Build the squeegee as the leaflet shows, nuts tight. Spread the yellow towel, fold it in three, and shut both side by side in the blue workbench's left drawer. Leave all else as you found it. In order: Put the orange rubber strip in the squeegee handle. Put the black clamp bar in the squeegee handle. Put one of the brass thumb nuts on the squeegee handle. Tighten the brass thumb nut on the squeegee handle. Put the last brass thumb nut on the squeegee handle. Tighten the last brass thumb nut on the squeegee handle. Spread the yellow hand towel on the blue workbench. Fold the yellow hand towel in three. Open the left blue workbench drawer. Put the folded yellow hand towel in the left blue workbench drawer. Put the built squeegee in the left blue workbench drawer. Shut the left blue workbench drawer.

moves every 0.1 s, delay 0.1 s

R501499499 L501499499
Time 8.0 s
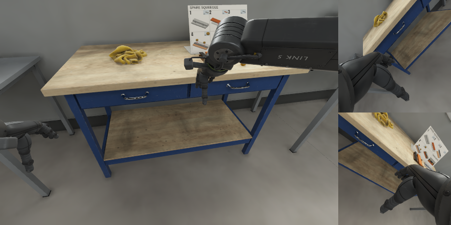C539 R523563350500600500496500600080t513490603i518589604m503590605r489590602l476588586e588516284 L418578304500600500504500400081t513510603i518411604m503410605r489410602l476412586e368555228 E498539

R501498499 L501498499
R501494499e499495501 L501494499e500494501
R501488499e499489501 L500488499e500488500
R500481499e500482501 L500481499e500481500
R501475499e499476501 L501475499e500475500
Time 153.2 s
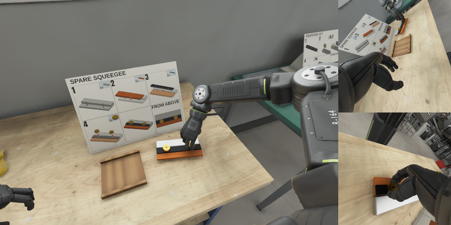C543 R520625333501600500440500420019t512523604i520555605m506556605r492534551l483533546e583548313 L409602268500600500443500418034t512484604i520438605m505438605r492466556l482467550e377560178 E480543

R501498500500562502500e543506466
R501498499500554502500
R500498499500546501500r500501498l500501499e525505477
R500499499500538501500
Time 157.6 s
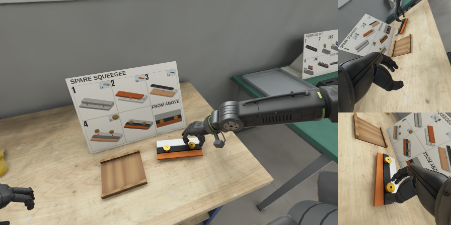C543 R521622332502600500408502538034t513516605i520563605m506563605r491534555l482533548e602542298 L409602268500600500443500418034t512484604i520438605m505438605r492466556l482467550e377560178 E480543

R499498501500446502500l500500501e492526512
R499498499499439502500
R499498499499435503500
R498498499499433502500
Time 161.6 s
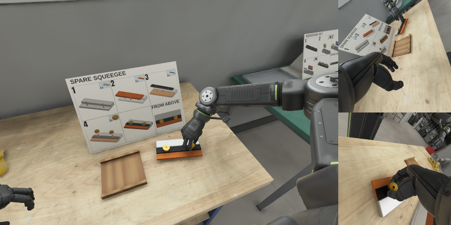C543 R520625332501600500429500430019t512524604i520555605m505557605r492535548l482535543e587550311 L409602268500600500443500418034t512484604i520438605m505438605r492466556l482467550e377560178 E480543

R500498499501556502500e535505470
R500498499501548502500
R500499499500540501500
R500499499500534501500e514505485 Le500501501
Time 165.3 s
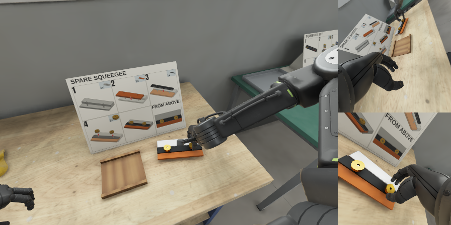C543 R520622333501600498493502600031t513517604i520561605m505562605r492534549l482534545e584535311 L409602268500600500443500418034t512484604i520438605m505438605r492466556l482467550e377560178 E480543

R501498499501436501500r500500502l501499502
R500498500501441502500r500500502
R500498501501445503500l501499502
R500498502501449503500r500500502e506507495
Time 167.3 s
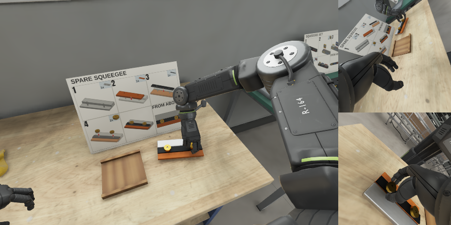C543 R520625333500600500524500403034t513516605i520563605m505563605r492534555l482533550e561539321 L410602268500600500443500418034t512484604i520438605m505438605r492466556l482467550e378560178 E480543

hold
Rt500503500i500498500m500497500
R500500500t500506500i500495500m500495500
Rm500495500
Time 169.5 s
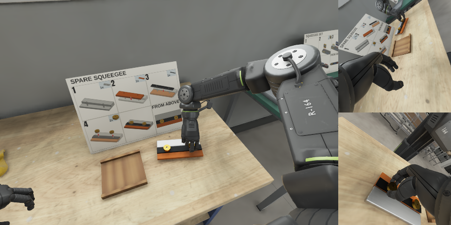C543 R520625332500600500494500400019t513524604i520556605m505556605r492534549l482533544e568541319 L409602268500600500443500418034t512484604i520438605m505438605r492466556l482467550e378560178 E480543

R502499499500571501500e565529468
R501498500500571501500t502518494r499501499l500501499
R501498500500568501500
R500498500500562502500
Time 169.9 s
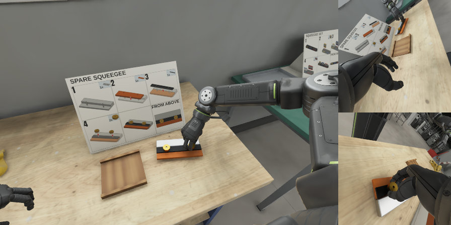C543 R520625332500600500432500426019t511524604i520555605m505556606r492534548l482534544e589550310 L409602268500600500443500418034t512484604i520438605m505438605r492466556l482467550e377561178 E480543

R500499499500554502500e531504473
R500498499500545502500t504517494r500501500
R500499499500538501500e519506482
R500499499500533501500
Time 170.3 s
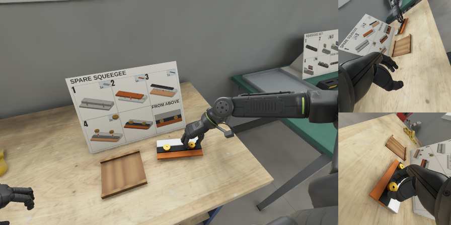C543 R520625333500600500401500486019t511524604i520555605m505556606r491535547l482535543e600551301 L409602268500600500443500418034t512484604i520438605m505438605r492466556l482467550e377560178 E480543

R501499499500530501500
R501498499501528501500
R501499499501528500500
R501499499500530500500
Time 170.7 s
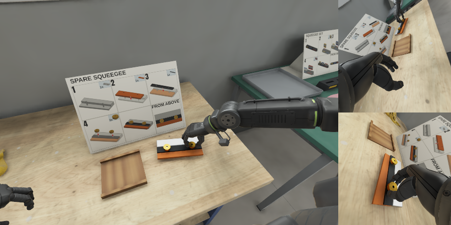C543 R520625333500600500404500528019t513524604i520555605m505556606r491536547l482535543e604552297 L409602268500600500443500418034t512484604i520438605m505438605r492466556l482467550e377560178 E480543

R501499499500533500500
R500498499500536501500
R500498499501542501500
R500498499501548501500
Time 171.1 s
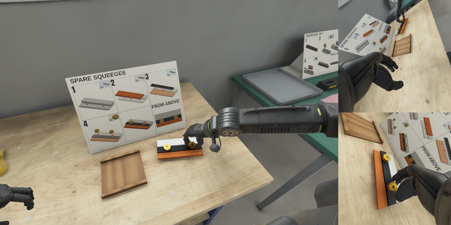C543 R520625333500600500419500559019t513524604i520556605m505556606r491536547l482535543e605554295 L409602268500600500443500418034t512484604i520438605m505438605r492466556l482467550e377560178 E480543

R500499499501555500500
R501498500501559500500e470507530
R501498500502555500500
R500498499501546500500e459489535
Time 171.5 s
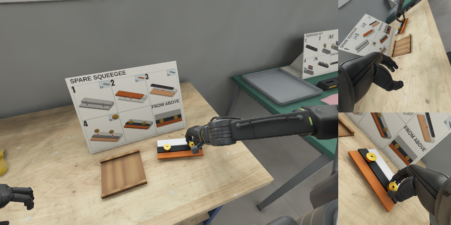C543 R520625333500600500465500594019t513524604i520556605m505556606r491536547l482535543e600557301 L409602268500600500443500418034t512484604i520438605m505438605r492466556l482467550e377560178 E480543

R499499499501539500500e449462538 Le500501500
R500499499500539499500e433438540
R502499500499548498500e417430536
R503499501499549498500e420441526
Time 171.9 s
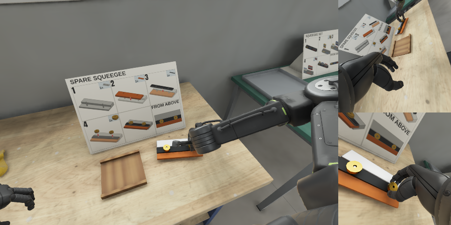C543 R519626332498600500513500599019t512524604i520555605m505556606r491536547l482535543e585549312 L409602268500600500443500418034t512484604i520438605m505438605r492466556l482467550e377561178 E480543

R503498501500537498500
hold
hold
hold
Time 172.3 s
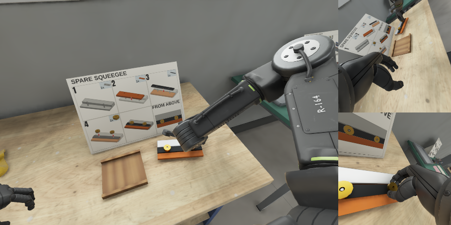C543 R520626333499600501553500585019t512523604i520555605m505556605r491536547l482535543e567535318 L410603268500600500443500418034t512484604i520438605m505438605r492466556l482467550e378561178 E480543

R502499499
hold
Rt501514496i499493498m500493497
R501499499500499500500t500505499i499497499m500497499
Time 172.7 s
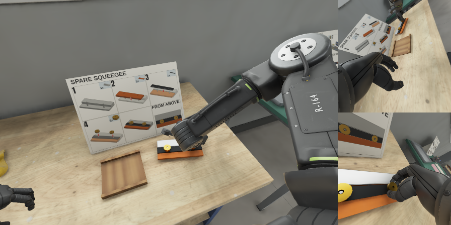C543 R520626333500600500555500583019t513523604i520555605m505556605r491536547l482535543e566535319 L409603268500600500443500418034t512484604i520438605m505438605r492466556l482467550e377561178 E480543

R501499499500497500500t500499500i500501500m500501500
R501497499500490500500t500499500i500501500m500501500e504494497
R501495499500481500500t500498500i500502500m500502500
R501492499500465500500t500498500i500502500m500502500
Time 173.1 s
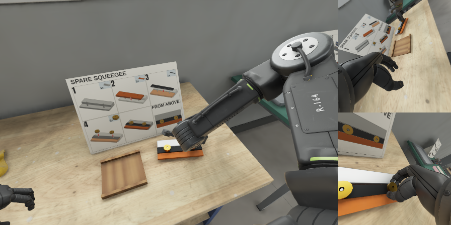C543 R520625333500600500550500587023t513521604i520557605m505557606r491536547l482535543e566534318 L409603268500600500443500418034t512484604i520438605m505438605r492466556l482467550e377561178 E480543

R501490499499450500500t500495500i500505500m500505500r500500501l500500501e551501479
R502491499500440500500t500495500i500505500r500500503l500498502e571515469
R502493499500435500500t500497500r500499503l501498503e578526461
R503495499501433501500r500498505l500499502e572530457 Le498497501
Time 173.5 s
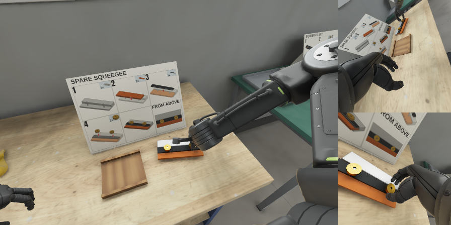C543 R520623333500600499498501600032t513516604i520562605m505562606r492536549l482534544e579533313 L409602268500600500443500418034t512484604i520438605m505438605r492466556l482467550e377561178 E480543

R502497499501433501500r500499503l501499505e560527458
R501498499501437501500r500500503
R501498500501443502500r500500503
R500498501501448503500r500500502
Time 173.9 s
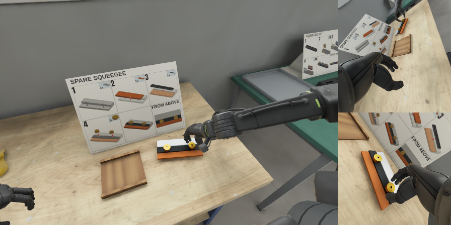C543 R520622332503600499431503572034t513516604i520563605m505562606r492534553l482533549e599541301 L409602268500600500443500418034t512484604i520438605m505438605r492466556l482467550e377560178 E480543

R500498502501451503500l500500501e505508496
R500497503501453502500r500500501e501514501
R499497503501452502500e497522506
R499498501500446502500e492525512
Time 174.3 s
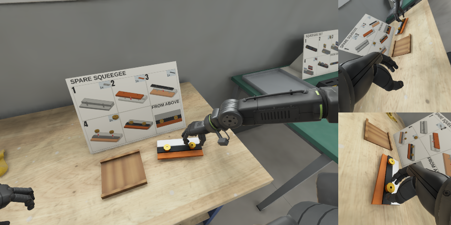C543 R521622333502600500403502525034t513516604i520563605m505562606r492534555l482532550e602544298 L409602268500600500443500418034t512484604i520438605m505438605r492466556l482467550e377560178 E480543

R499498499499439502500
R499498498499434502500
R498498498499432502500
R498498499499432502500e455500534
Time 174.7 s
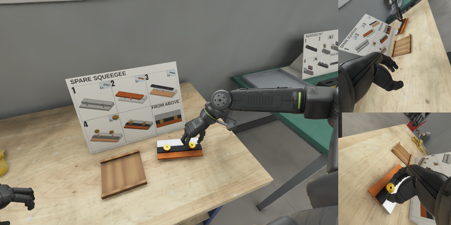C543 R521622333502600501409502459034t513516604i520563605m505562606r492534555l482533550e597551303 L409602268500600500443500418034t512484604i520438605m505438605r492466556l482467550e377560178 E480543

R499500499499433501500
R499504499500433500500e446493532
R499508499500432500500e437478530
R499509499500432499500e425462527
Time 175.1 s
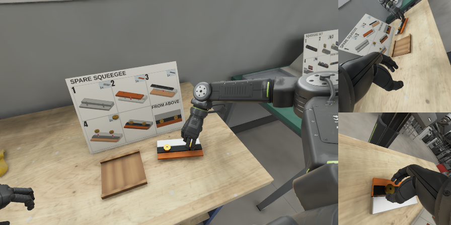C543 R520623332499600500462500407034t513516604i520563605m505562606r492534555l482533550e583551313 L409602268500600500443500418034t512484604i520438605m505438605r492466556l482467550e377560178 E480543

R501508500500440498500e429460519
R502504501501460498500e451471510
Re473484504
R504499501
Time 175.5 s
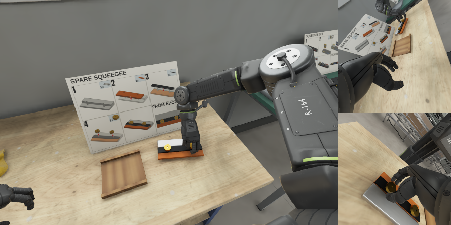C543 R520625332499600499522499402034t513516604i520563605m505562606r492534555l482533550e563540320 L410602268500600500443500418034t512484604i520438605m505438605r492466556l482467550e378560178 E480543

hold
hold
R501500501t500501500i500498500m501498500
R500500501t500505500i500495500m501494500
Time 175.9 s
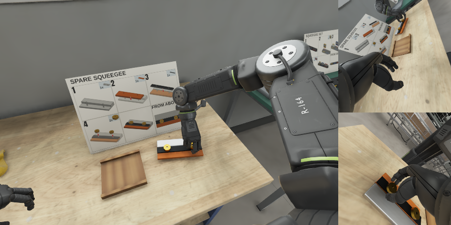C543 R520625333500600500525500403034t513516604i520563605m505562606r492534555l482533550e560539321 L409602268500600500443500418034t512484604i520438605m505438605r492466556l482467550e377560178 E480543

Ri500495500
Ri500495500m500494500
Rt500504500i500495500m500494500
R501499500500501500500i500494500m500499499
R501499499500507500500t500501500i500499500m500498499
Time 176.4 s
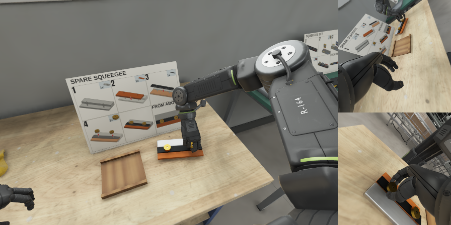C543 R520625333500600500525500403023t513521604i520557606m506557606r492534555l482533550e560539321 L409602268500600500443500418034t512484604i520438605m505438605r492466556l482467550e377560178 E480543

R501500499500516500500t500507499i499496499m499495498r500500499l500500499
R501500499500534500500t501513496i498494497m499491497r500500497l500500498e528512495
R501500499500551500500t501512497i499494498m499492497l501500498e548523489
R501500499500563501500t501513496i499493498m500491497l501500498e562527481
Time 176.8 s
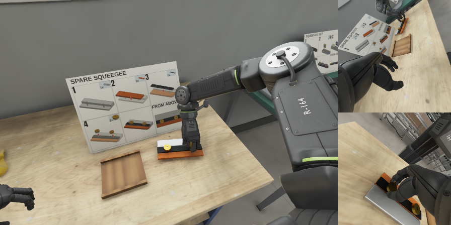C543 R520625333500600500509500400021t513522604i520555605m505556606r492534554l482533549e564540320 L409602268500600500443500418034t512484604i520438605m505438605r492466556l482467550e377560178 E480543

R502499499499569501500m500492498r500500498l501501498e568530473
R502499499499571501500t501514497r500500498e565528468
R501498499499571501500t502515496i499493498m499491497r500500498l500500498
R501498500500567502500t503518495i499492498m499490496r500500498l500500498
